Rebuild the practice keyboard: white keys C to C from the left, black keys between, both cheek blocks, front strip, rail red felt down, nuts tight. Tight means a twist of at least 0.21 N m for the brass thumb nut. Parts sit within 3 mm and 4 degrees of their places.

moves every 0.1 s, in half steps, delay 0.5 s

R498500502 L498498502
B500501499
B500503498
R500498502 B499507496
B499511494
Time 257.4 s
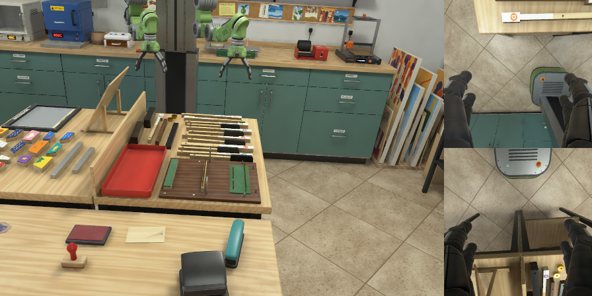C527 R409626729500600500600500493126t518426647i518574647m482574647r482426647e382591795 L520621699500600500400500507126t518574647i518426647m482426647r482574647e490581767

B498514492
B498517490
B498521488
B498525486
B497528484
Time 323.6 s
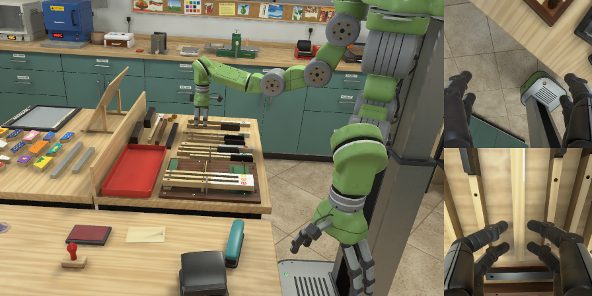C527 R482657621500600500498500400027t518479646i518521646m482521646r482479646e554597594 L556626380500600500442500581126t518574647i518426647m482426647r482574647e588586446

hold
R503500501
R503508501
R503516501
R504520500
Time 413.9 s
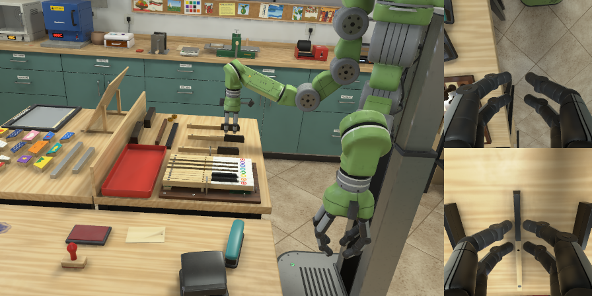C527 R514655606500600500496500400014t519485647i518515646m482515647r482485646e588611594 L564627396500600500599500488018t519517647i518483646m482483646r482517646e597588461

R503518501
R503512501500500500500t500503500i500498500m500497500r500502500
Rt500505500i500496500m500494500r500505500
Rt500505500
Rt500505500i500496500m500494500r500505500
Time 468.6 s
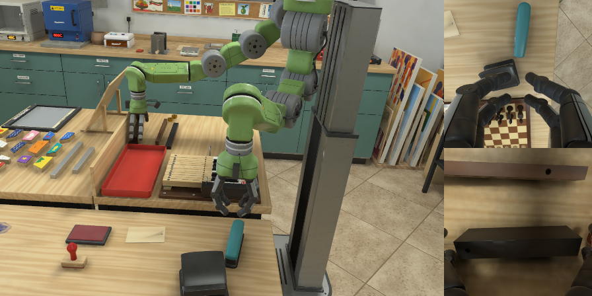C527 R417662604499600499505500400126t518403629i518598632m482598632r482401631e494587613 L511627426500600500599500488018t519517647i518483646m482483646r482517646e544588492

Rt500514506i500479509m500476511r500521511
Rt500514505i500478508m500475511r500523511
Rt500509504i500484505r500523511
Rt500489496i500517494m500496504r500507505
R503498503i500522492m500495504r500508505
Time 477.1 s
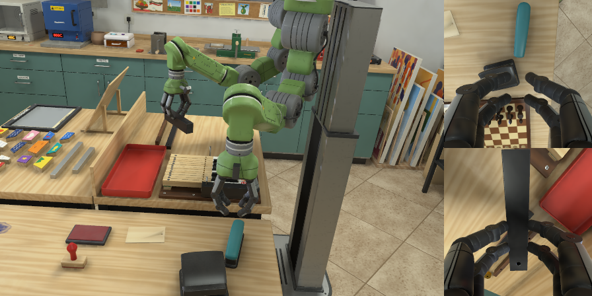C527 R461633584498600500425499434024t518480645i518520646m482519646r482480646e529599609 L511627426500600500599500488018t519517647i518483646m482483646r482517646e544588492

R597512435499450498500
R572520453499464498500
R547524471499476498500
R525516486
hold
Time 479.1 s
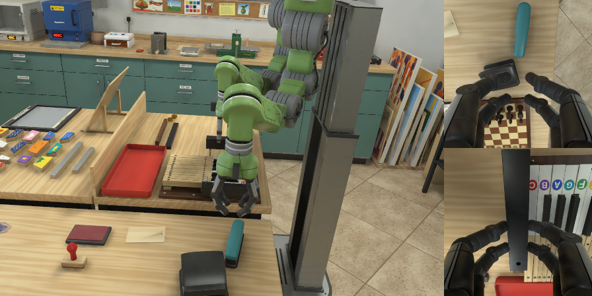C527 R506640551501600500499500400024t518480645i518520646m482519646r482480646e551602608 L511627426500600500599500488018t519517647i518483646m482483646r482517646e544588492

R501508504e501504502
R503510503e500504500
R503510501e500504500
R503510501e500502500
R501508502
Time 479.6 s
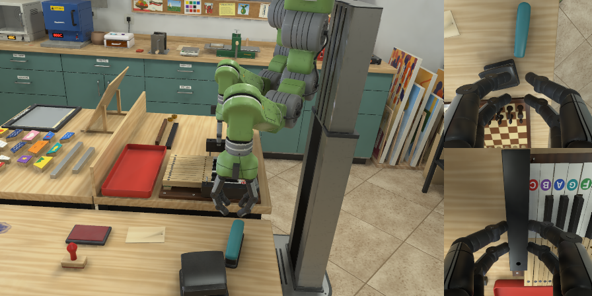C527 R506643551501600499499499400024t518480645i518520646m482519646r482480646e552603609 L511627426500600500599500488018t519517647i518483646m482483646r482517646e544588492

R501508504
R503510501
R503510501
R501508502
R501508502
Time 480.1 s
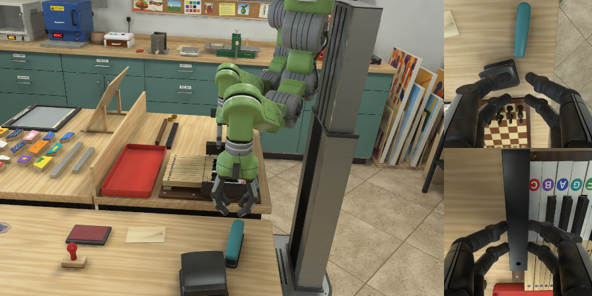C527 R506646551501600499499499400024t518480645i518520646m482519646r482480646e553604609 L511627426500600500599500488018t519517647i518483646m482483646r482517646e544588492

R503510501
R503510501
R501508502
R501508504
R503510503
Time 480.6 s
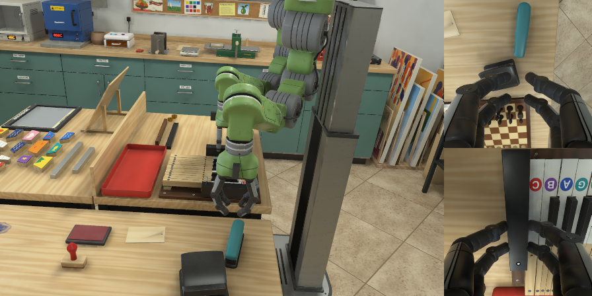C527 R506649551501600499499499400024t518480645i518520646m482519646r482480646e553605610 L511627426500600500599500488018t519517647i518483646m482483646r482517646e544588492

R503510501
R503510501
R503506501
R501502502
hold
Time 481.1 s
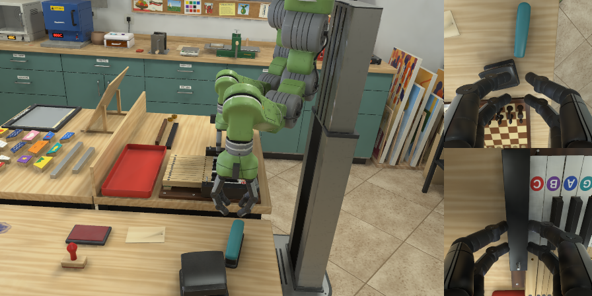C527 R506652551501600499499499400024t518480645i518520646m482519646r482480646e553606610 L511627426500600500599500488018t519517647i518483646m482483646r482517646e544588492

hold
hold
Rt500515495i500477491m500478491r500522492
Rt500501500i500497500m500498500r500502500
Rt500499500i500501500m500501500r500499500
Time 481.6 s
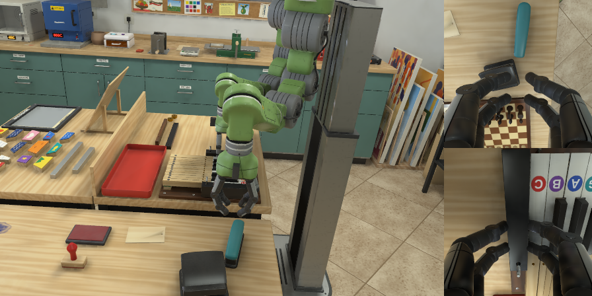C527 R506654551501600499499499400024t518480645i518520646m482519646r482480646e553607610 L511627426500600500599500488018t519517647i518483646m482483646r482517646e544588492

Rt500499500i500501500m500501500r500499500
Rt500499499i500502499m500502499r500499499
Rt500498500m500502500r500499500
Rt500498499i500502499m500503500r500498499
Ri500503500m500503500r500498500
R503498501t500499500r500498500
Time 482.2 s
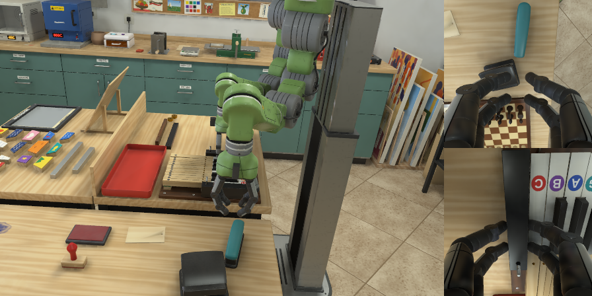C527 R506654551500600499499499400028t518478646i518522647m482521646r482478646e553607610 L511627426500600500599500488018t519517647i518483646m482483646r482517646e544588492

R503492501m500502500
R503482501t500499501
R501472504t500499501i500501501m500501501r500499501
R503456503t500499501
R503434501r500499500
R501426502t500499500r500499500
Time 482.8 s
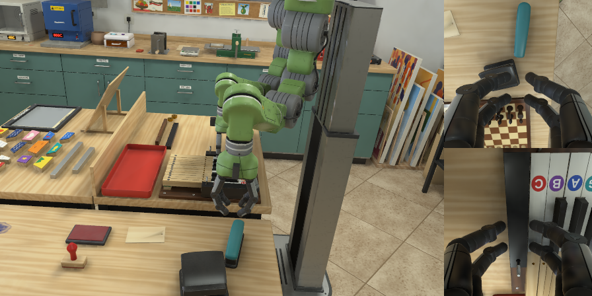C527 R506654551501600499499499400033t518476645i518525646m482525646r482476646e553607610 L511627426500600500599500488018t519517647i518483646m482483646r482517646e544588492

R501442502
R501464502
R503484501
hold
hold
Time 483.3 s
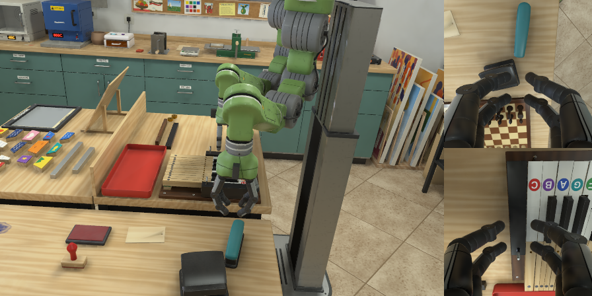C527 R506644551500600499499499400036t518474647i518526647m482526647r482474647e553603609 L511627426500600500599500488018t519517647i518483646m482483646r482517646e544588492

hold
Re501480502
Re501480502
Re503484503 Le500502500
Re500500500 B497501500
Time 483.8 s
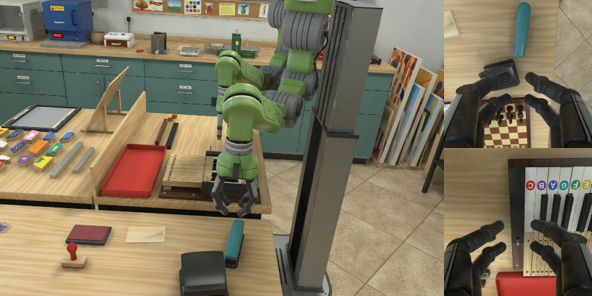C527 R506635551501600499499499400037t518473647i518526647m482526647r482474646e552598608 L511627426500600500599500488018t519517647i518483646m482483646r482517646e544588492

B488505501
B477509502
B475510502
B483507501
hold
hold
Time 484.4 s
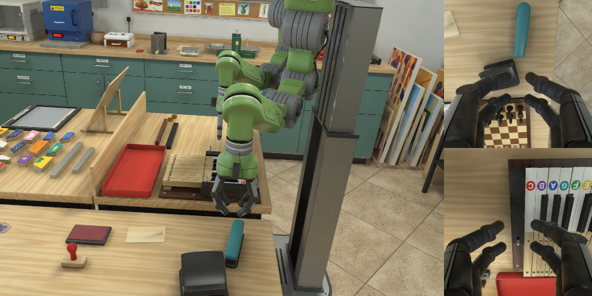C527 R507635551501600499499499400037t518473647i518526647m482526647r482474646e552596609 L511626426500600500599500488018t519517647i518483646m482483646r482517646e544588492

hold
hold
hold
hold
hold
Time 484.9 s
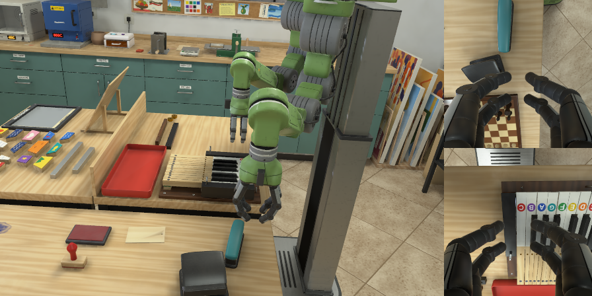C527 R518635545499600500499500400037t518473647i518526647m482526647r482474646e561597605 L523626421499600501599501488018t519517647i518483646m482483646r482517646e554588487

hold
hold
hold
R489500515500494500500t500503500i500496500m500496500r500503500
R480500527500486500500t500505500i500494500m500495500r500505500e501486508 Le499502498
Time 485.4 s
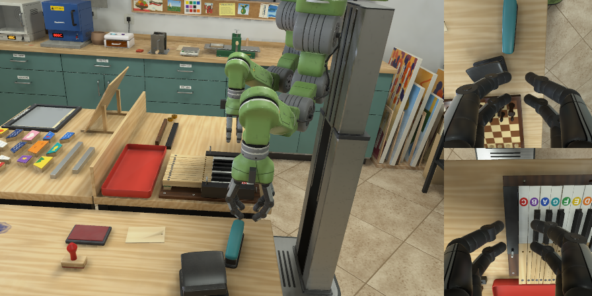C527 R515636547501600499499499400037t518473647i518526647m482526647r482474646e561597605 L520627422500600500599500488018t519517647i518483646m482483646r482517646e553588488

R460498547500474500500m500495500
R442498567500464500500t500505500i500494500m500495500r500505500
R424500587501456502500t500505500m500495500r500505500
R414500595501450502500t500501500i500498500m500498500r500501500
R413500597501448502500t500507498i500488496m500489496r500511497
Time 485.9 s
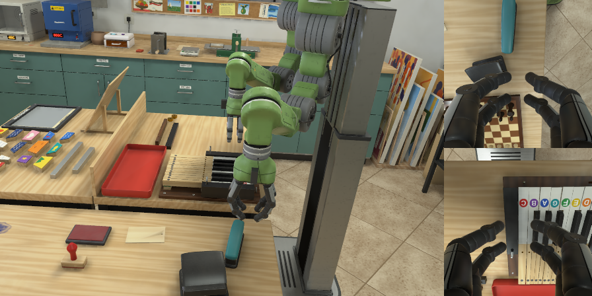C527 R514636548501600499501499400036t518474647i518525647m482526647r482474646e561597605 L520627422500600500599500488018t519517647i518483646m482483646r482517646e553588488

R412500600501448502500t500501500i500499500m500499500r500502500
R413498597501448502500t500505499i500493498m500493498r500507498
R413496597501448502500t500498501i500505502m500504502r500497502
R411498598501448504500t500499501i500504501
R412500600501448504500
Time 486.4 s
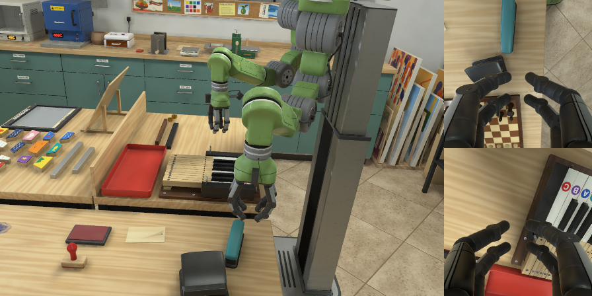C527 R498636566501600499534499406021t518481647i518518647m482518647r482481646e559592609 L520627422500600500599500488018t519517647i518483646m482483646r482517646e553588488

R412508600501448504500
R412518600501448504500r500499500
R411540598501448504500
R413560597501448504500
R419572591501452504500
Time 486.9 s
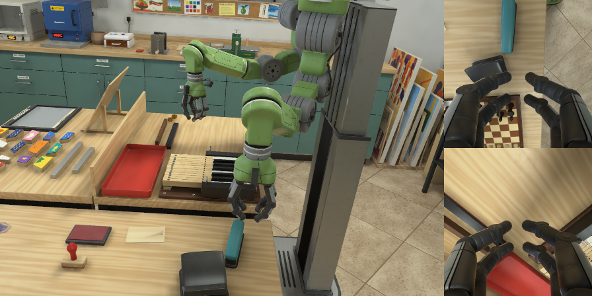C527 R474636592501600499574498433016t518484646i518515646m482515646r482484646e547587611 L520627422500600500599500488018t519517647i518483646m482483646r482517646e553588487

R429570578501458504500
R449554558501470504500
R470532535500482504500
R487514516500490504500
R498504505
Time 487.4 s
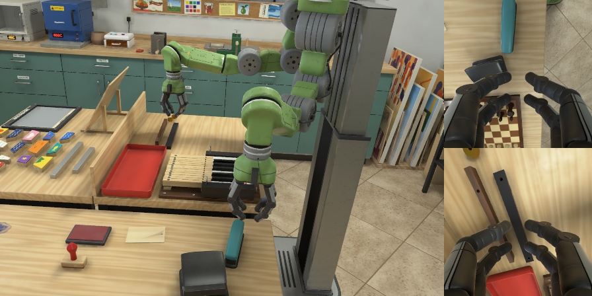C527 R453642615502600499595498470019t518483647i518517647m482517647r482483647e527584617 L520627422500600500599500488018t519517647i518483646m482483646r482517646e553588488

hold
hold
R500498500
hold
hold
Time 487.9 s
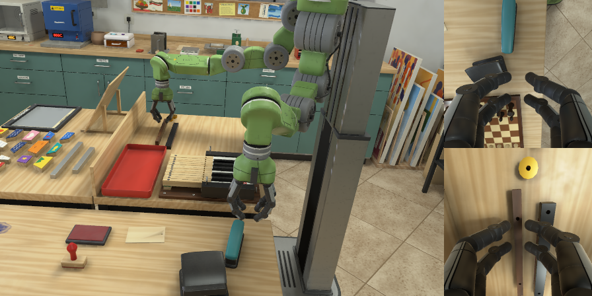C527 R439657631501600499600499499019t518483647i518517647m482517647r482483647e514583623 L520627422500600500599500488018t519517647i518483646m482483646r482517646e553588488

R502500499
hold
hold
hold
R502498495
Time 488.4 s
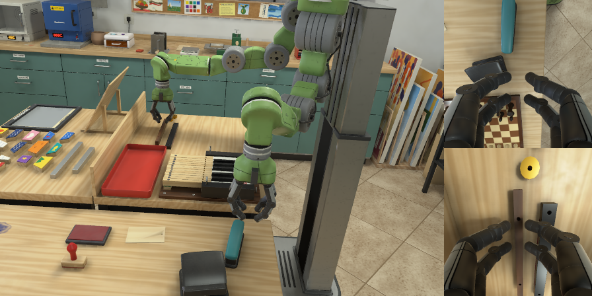C527 R439657631500600500600500499019t518483647i518517647m482517647r482483647e515584623 L520627422500600500599500488018t519517647i518483646m482483646r482517646e553588488

R501498485
R501498470
R503498458501500502500
R505500451
R505502451
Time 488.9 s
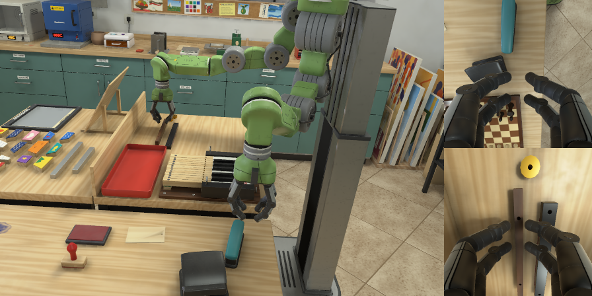C527 R438657631500600500600500499019t518483647i518517647m482517647r482483647e515584623 L520627422500600500599500488018t519517647i518483646m482483646r482517646e553588488

R504506464
R502514478
R502520493
R502522499
R503518501
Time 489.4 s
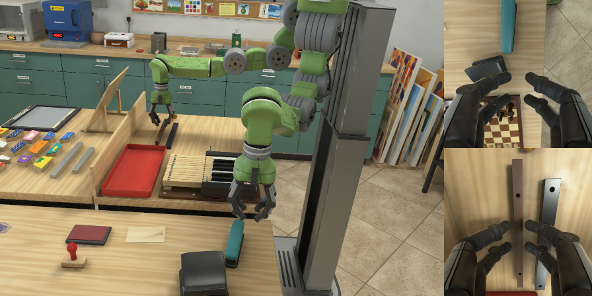C527 R439657620500600500600500499019t518483647i518517647m482517647r482483647e516585619 L520627422500600500599500488018t519517647i518483646m482483646r482517646e553588488

R503510501t500503500i500497500m500497500r500504500
R503504501t500506500i500495500m500495500r500506500
Ri500495500m500494500
Rt500506500i500495500m500494500r500506500
Rt500504498i500495498m500495498r500505498
